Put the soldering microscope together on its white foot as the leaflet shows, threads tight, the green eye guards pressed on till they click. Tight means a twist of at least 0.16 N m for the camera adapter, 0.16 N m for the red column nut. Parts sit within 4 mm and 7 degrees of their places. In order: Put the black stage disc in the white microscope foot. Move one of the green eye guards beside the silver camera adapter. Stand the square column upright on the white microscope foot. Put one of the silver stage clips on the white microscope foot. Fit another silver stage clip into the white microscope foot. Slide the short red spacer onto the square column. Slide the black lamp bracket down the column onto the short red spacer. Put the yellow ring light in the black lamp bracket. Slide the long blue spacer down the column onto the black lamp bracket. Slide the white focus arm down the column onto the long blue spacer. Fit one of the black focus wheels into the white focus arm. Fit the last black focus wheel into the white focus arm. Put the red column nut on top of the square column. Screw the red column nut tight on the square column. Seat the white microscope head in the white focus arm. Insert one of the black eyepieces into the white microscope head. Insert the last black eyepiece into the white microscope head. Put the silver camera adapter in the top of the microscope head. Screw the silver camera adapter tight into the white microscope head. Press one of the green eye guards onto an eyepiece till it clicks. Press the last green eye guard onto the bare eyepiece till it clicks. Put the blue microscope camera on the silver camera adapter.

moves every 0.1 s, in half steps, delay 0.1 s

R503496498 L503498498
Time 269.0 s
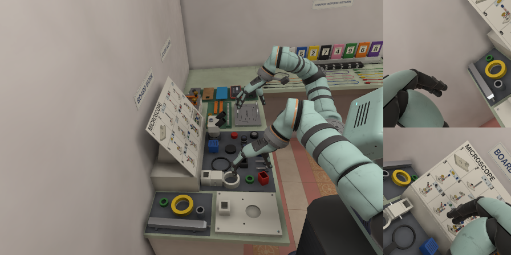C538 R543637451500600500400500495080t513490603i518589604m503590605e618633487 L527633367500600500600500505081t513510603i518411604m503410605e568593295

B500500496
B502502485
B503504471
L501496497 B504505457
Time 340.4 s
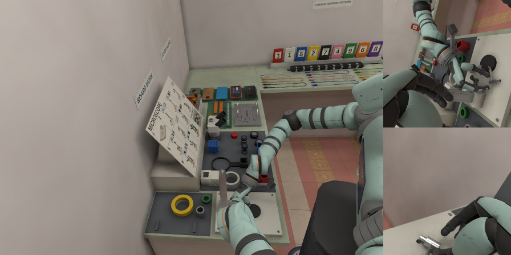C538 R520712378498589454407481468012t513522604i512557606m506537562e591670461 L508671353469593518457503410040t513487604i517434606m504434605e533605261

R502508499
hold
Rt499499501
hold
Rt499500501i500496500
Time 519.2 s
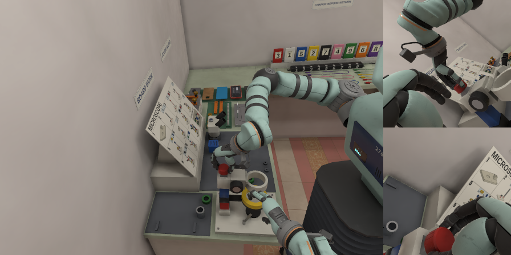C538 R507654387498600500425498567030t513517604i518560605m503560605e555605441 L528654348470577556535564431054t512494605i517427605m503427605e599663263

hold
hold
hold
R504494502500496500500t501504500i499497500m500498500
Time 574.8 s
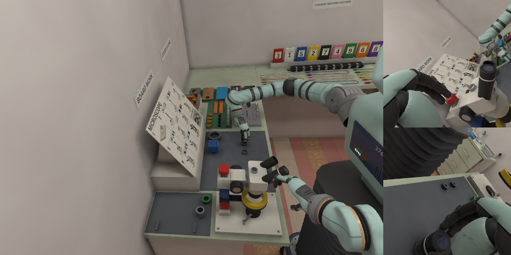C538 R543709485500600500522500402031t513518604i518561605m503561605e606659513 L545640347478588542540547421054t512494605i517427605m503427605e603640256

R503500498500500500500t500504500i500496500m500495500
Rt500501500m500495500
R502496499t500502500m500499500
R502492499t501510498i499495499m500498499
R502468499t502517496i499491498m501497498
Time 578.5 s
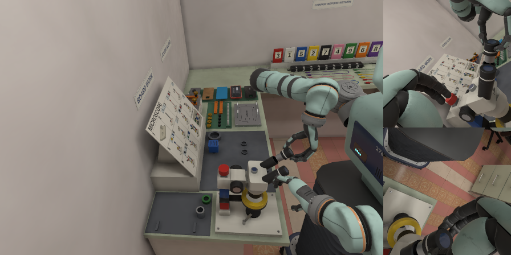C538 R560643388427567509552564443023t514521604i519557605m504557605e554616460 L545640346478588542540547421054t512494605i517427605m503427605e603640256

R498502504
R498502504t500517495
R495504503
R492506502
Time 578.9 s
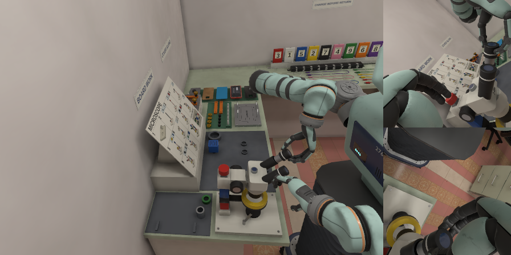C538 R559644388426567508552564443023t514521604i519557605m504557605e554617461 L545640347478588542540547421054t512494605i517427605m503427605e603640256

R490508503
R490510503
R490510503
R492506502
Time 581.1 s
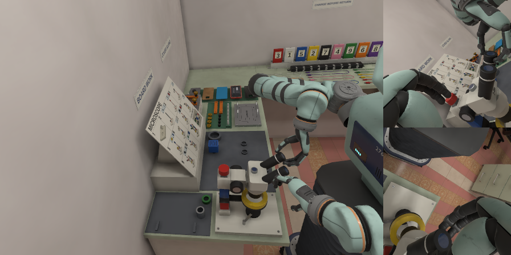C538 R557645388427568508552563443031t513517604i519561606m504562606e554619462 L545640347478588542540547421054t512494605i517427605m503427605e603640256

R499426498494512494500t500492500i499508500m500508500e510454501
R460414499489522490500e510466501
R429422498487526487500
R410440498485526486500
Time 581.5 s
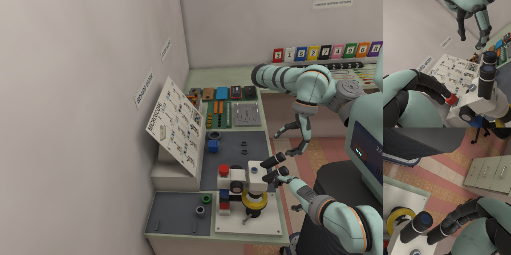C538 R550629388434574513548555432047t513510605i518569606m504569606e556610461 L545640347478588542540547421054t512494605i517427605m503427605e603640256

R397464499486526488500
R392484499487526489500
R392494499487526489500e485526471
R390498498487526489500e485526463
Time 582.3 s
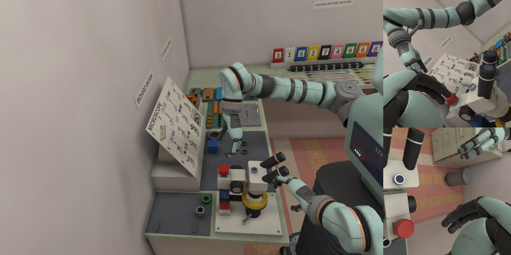C538 R504629386459590518524530408047t513510605i518569606m504569606e552618449 L545640347478588542540547421054t512494605i517427605m503427605e603640256

R428574501486530488500
R443586502486530488500
R460598503486530488500
R472606503486528488500
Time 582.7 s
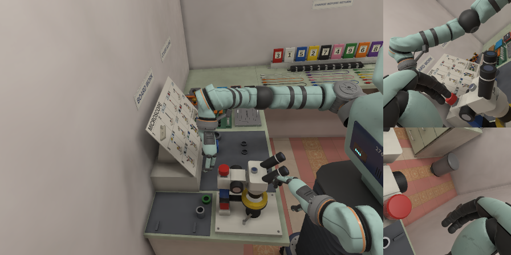C538 R491647386474595516505518402047t513510605i518569606m504569606e551628445 L545640347478588542540547421054t512494605i517427605m503427605e603640256

R480606502486526488500
R485606502487524489500
R486606504488524488500
R484604505487524487500
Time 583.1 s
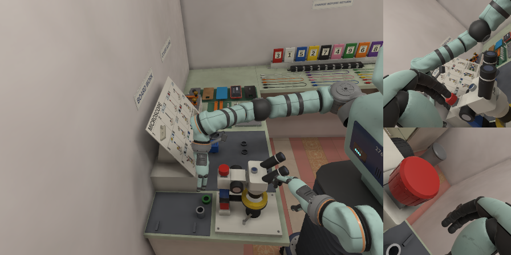C538 R487672386486598510487509401047t513510605i518569606m504569606e551643447 L545640347478588542540547421054t512494605i517427605m503427605e603640256

R483604503487526487500
R485604502488526488500
R488600503488522491500
R490590503490520492500
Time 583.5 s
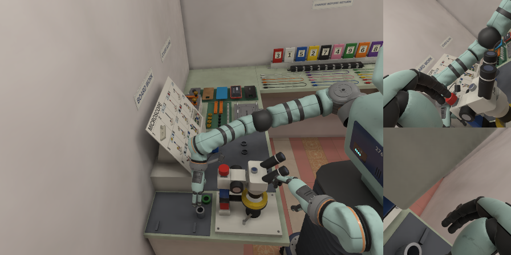C538 R483695386497600502469501405047t513510605i518569606m504569606e553654443 L545640347478588542540547421054t512494605i517427605m503427605e603640256

R495570503494512494500
R499548503
R504524502498502501500
hold
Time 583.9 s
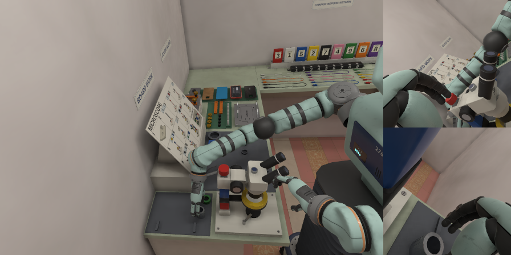C538 R482707386500600499464500407047t513510605i518569606m504569606e554658440 L545640347478588542540547421054t512494605i517427605m503427605e603640256

hold
hold
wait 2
R504494502
hold
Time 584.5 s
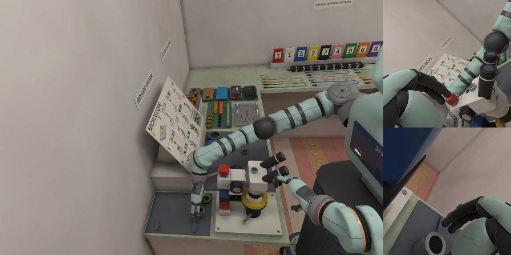C538 R482707386500600499464499407047t513510605i518569606m504569606e555658440 L545640347478588542540547421054t512494605i517427605m503427605e603640256

hold
hold
R504508502t500506500i500495500m500494500
R504520502
R505520501t500506500i500495500
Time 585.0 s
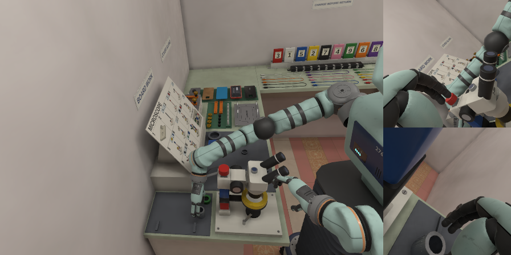C538 R482709386500600499464499407042t513512605i518567606m504567606e555659439 L545640347478588542540547421054t512494605i517427605m503427605e603640256

R505514501t499505500i500494500m500494500
R505506504i500494500m500494500
Rt500504500i500494500m500494500
Rt500504500i500494500m500494500
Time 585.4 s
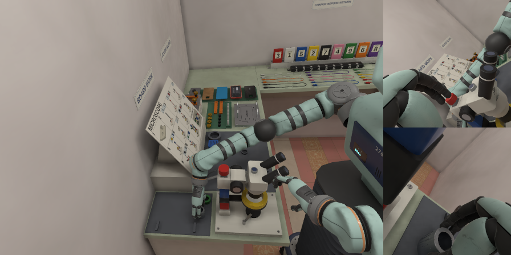C538 R482712386500600499464499407031t513517605i518560606m504560606e555660438 L545640347478588542540547421054t512494605i517427605m503427605e603640256

Rt500502499i500497499m500498499
R505492501t501510498i499494498m500497498
R505468501502498499500t501517496i499490497m500496498
R507438503t502519495i499489497m500495498
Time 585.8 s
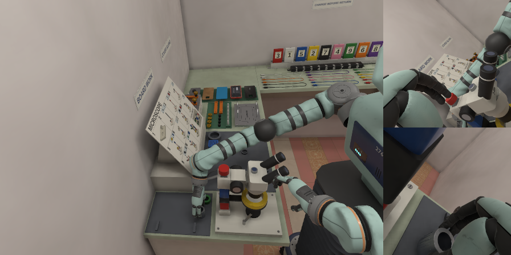C538 R483711386500600499464499407029t513517604i518558605m503558605e555660439 L545640347478588542540547421054t512494605i517427605m503427605e603640256

R513414502501492502500i500488497m500494498e489470528
R519400500499486503500
R522394501500486500500
R522390501500484500500t501517496
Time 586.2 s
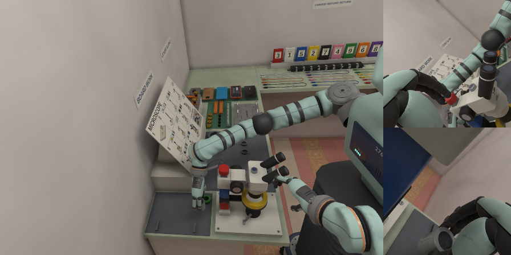C538 R485692386499600500470500404027t513519604i518558605m503558605e553652446 L545640347478588542540547421054t512494605i517427605m503427605e603640256

R522392501500484500500
R522392501500484500500
R522392501500484500500
R523394503500484500500
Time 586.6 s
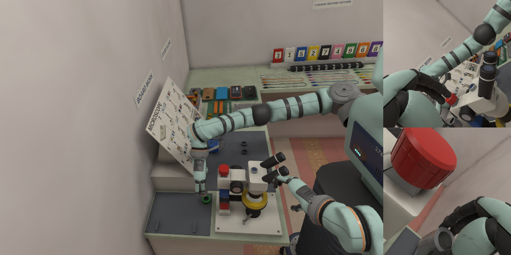C538 R489669386498600501482500402027t513519604i519558605m503558605e551641447 L545640347478588542540547421054t512494605i517427605m503427605e603640256

R524394502500482500500
R526396501501482502500
R542404500501482502500
R560416499500480500500
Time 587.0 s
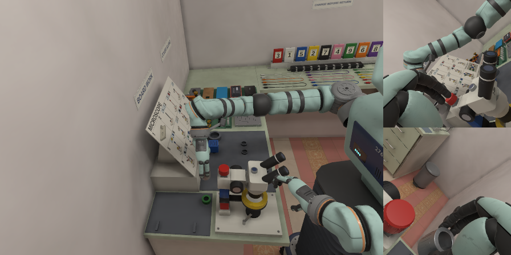C538 R494647385497600501495501400027t512519604i519558605m503558605e550629446 L545640347478588542540547421054t512494605i517427605m503427605e603640256

R579440500500480500500
R596466501500480500500e505502548
R605490500500482500500
R607504499502484499500
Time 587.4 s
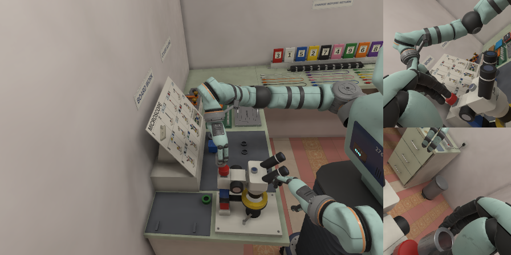C538 R512636385496600501510501400027t512519604i519558605m503558605e552629455 L545640347478588542540547421054t512494605i517427605m503427605e603640256

R601512498501484497500
R590516498499486498500
R560526499499490498500
R528532500
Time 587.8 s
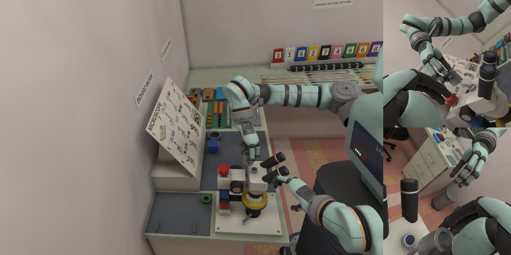C538 R532639384495600501520502402027t512519604i519558605m503558605e553633463 L545640347478588542540547421054t512494605i517427605m503427605e603640256

R510522501
Rt501512497i499491498m501496499
hold
hold
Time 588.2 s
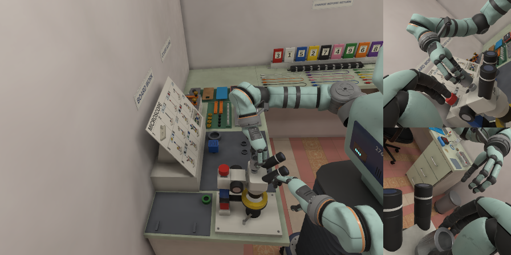C538 R534643384496600501521502402027t512518604i518558605m503558605e553636463 L545640347478588542540547421054t512494605i517427605m503427605e603640256

hold
R501498502
hold
R501498502t501514497
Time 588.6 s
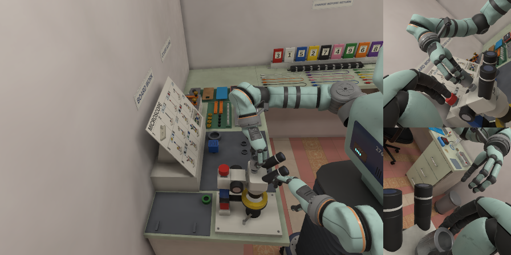C538 R533643384496600501521502402027t512518604i518558605m504558605e553636463 L545640347478588542540547421054t512494605i517427605m503427605e603640256

R501498502
Rm500495499
Rt502515497i499490498
Ri499490497
R503500501i499489497m500495498
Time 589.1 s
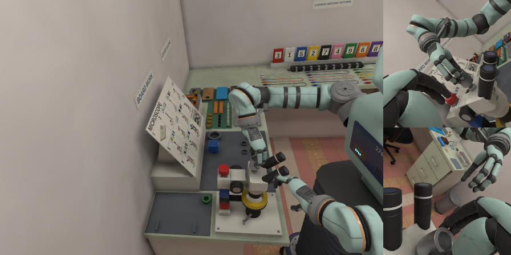C538 R533644384496600501521502402027t513518604i518558606m504558606e553636463 L545640347478588542540547421054t512494605i517427605m503427605e603640256

R501504502499500498500t501516496
R501504502
R503504501t501517496
R503504501
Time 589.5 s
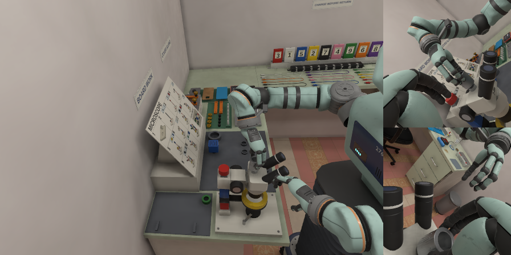C538 R533645384497600500521501402027t513518604i518558605m503557605e553637463 L545640347478588542540547421054t512494605i517427605m503427605e603640256

R503504501i499488497
R502506503t502518496
R502508503t502518495m500494498
R501506502
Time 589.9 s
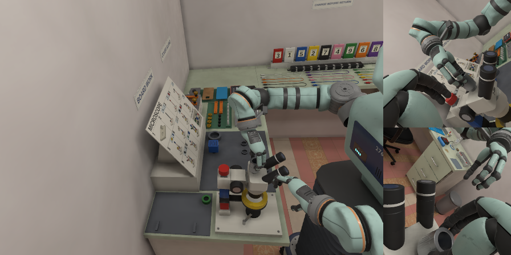C538 R533647384497600500521501402027t513518604i517558605m503558605e553638463 L545640347478588542540547421054t512494605i517427605m503427605e603640256

R501504502
hold
hold
R503498501500542500500
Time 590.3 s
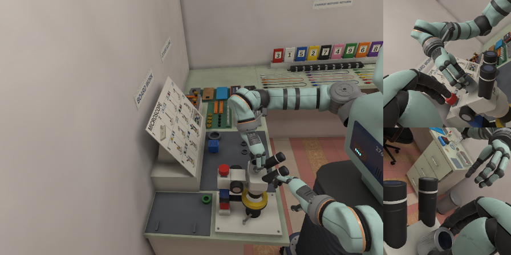C538 R533648384497600500521501402027t513519604i517558606m503558605e553639463 L545640347478588542540547421054t512494605i517427605m503427605e603640256

R503498501498584501500e511494538
R502498503497598502500
R502498503496600500500
R501498502496600500500e504448511
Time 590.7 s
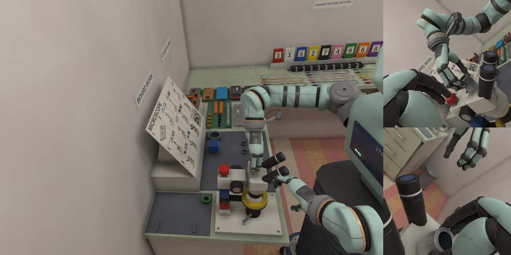C538 R533648384497600501463500407027t512519604i517558605m503558605e556633471 L545640347478588542540547421054t512494605i517427605m503427605e603640256

R501498502496598500500
R501498502497598502500
R503498501498600501500
R503498501496600500500
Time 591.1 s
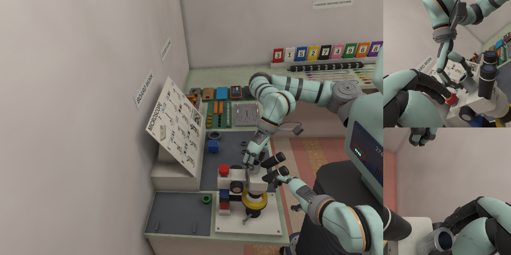C538 R533648384497600501410497457027t512519604i517558605m503558605e556616466 L545640347478588542540547421054t512494605i517427605m503427605e603640256

R501498502496600500500
R501498502497600499500e518408417
R501498502498594501500
R502496503498560501500
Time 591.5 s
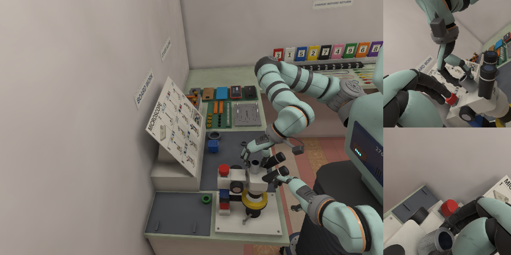C538 R532648384497600500405497530027t512519604i517558605m503558605e560595449 L545640347478588542540547421054t512494605i517427605m503427605e603640256

hold
R502498503t501518496
hold
hold
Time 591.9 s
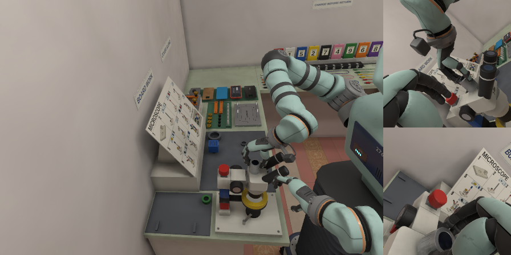C538 R532648384496600500411496546027t512518604i517558605m503557605e561593446 L545640347478588542540547421054t512494605i517427605m503427605e602640256

R503498501500496500500t501514497i500491498m500496499
R503498501500486500500t500505499i500497499m500499499
R504498502502452499500t500499500i500501500m500501500e478552548
R505500501503416498500t500498500i500501500m500501500
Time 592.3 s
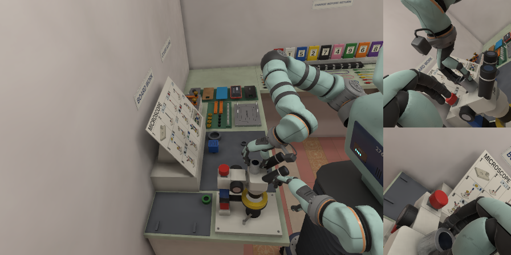C538 R533648384496600501407496537028t512518604i517559606m503558605e559597451 L545640346478588542540547421054t512494605i517427605m503427605e603640256

R504500502502398499500t500498500i500501500m500501500
R504498502502396499500t500497500i500502500m500502500
R505496504503396501500t500494500i500506500m500506500
R504496502503396501500t500496500i500506500e498606548
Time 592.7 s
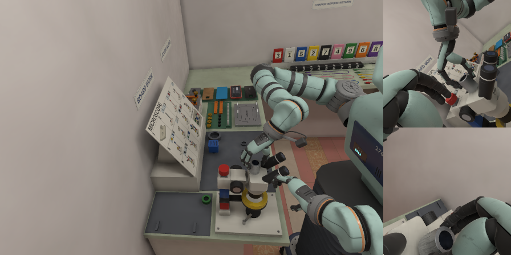C538 R533648384497600501407498464033t512515604i517562606m503561605e556619467 L545640347478588542540547421054t512494605i517427605m503427605e603640256

R502498503503396501500t500498500i500504500m501504500
R502500503503396501500i500501500
R501498502503396501500t501501500e496562489
R501498502503396498500
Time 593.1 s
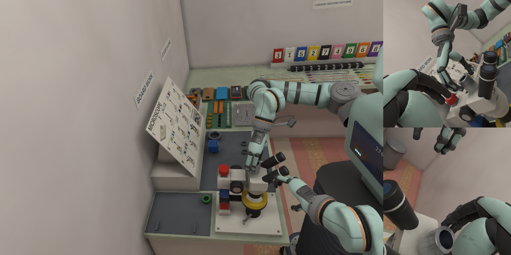C538 R533648384497600501459499409041t512512604i517566606m504566605e555636470 L545640347478588542540547421054t512494605i517427605m503427605e603640256

R502498503504396500500
R502496503503396501500e483508445
R501496502503396501500
R503498501503404501500
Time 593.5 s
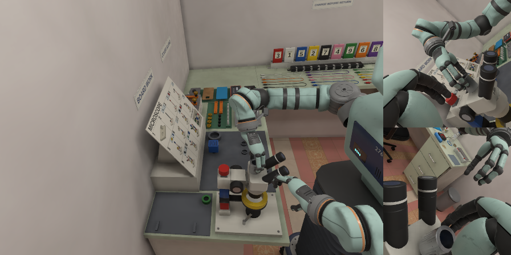C538 R533648384497600500536501407040t513513604i517566606m504566605e552638459 L545640347478588542540547421054t512494605i517427605m503427605e603640256

R503496501503440501500
hold
hold
R503498505500500500500
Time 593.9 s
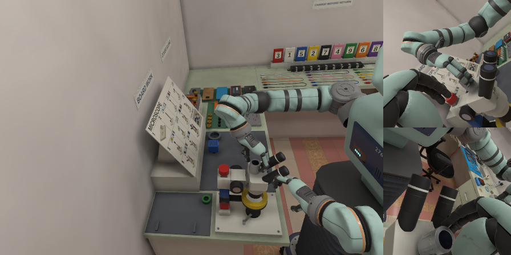C538 R533648384497600501567502426040t513513604i517566606m504566605e551635454 L545640346478588542540547421054t512494605i517427605m503427605e603640256

R502498503
hold
Rt500503500i500496500m500497500
R504498500499504503500t500505500i500494500m500495500
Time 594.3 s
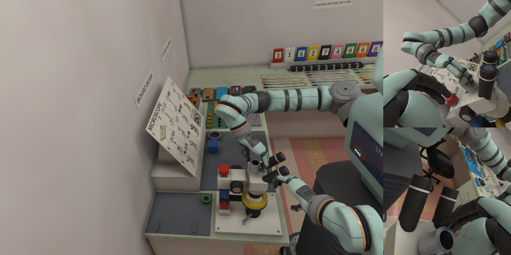C538 R533648384497600500567502426040t513513604i517566606m504566605e551635454 L545640347478588542540547421054t512494605i517427605m503427605e603640256

R503498498500508504500i500494500m500495500
Rt500504500i500494500m500495500
Rt500499500i500494500m500495500
Ri500498500m500495500
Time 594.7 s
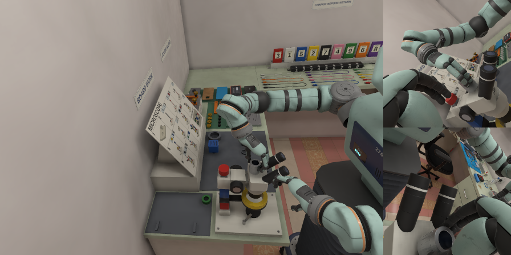C538 R533648384495600501565504424030t513517605i517560606m504559606e551636455 L545640347478588542540547421054t512494605i517427605m503427605e603640256

Rt500501500i500497499m500499500
Rt500507499i500495499m500500499
R502498503500508500500t500508499i500495499m500500499
R502498503498544501500i500495499m500499499
